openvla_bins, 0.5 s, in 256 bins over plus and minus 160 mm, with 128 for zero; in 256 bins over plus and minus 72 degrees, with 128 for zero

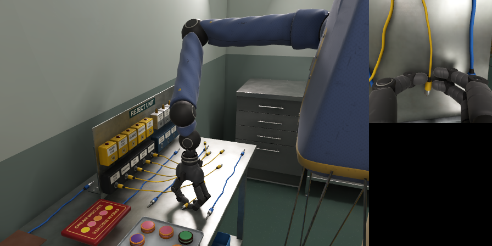R 19 306 1157, 0 95 32, 82 18 -55, 9, tips 0 -17 158, 15 15 159, -15 14 160. Base. Camera 689, -2 -94 -35

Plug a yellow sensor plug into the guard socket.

128 128 128 128 128 128 13 128 127 128 128 123 128 128 130 128 128 128 128
